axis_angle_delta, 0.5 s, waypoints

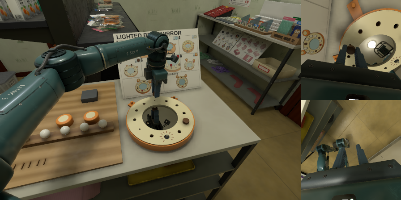R 316 -316 157, 0 0 -100, -6 -100 0, 30. L 598 153 82, 0 0 -100, -81 -59 0, 23. Base. Head 17 39. Camera 111 25 449, 74 23 -63, 30 -96 0

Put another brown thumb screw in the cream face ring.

right position: 0.0 0.0 0.0
left position: 0.1 0.2 -1.5; gripper: 1.6
base: 0.0 0.0 0.0
head: -0.1 0.0
